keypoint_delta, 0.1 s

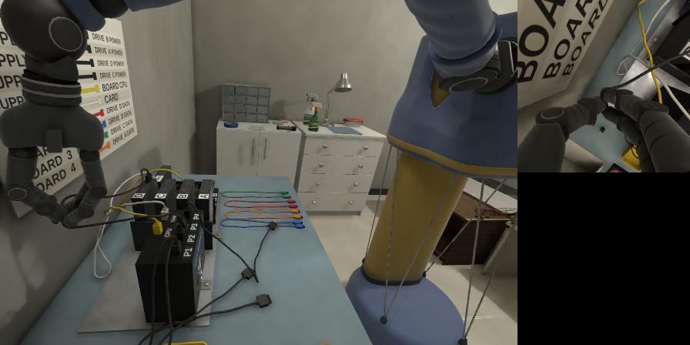R -304 234 321, -17 98 -2, 82 16 55, 0, tips 0 -7 177, 15 4 178, -15 10 179. Base. Camera 1231, 3 41 91, 100 -7 0

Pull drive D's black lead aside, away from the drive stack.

R500500500496499498503500503t500492500i500510500m500505499 B500500500
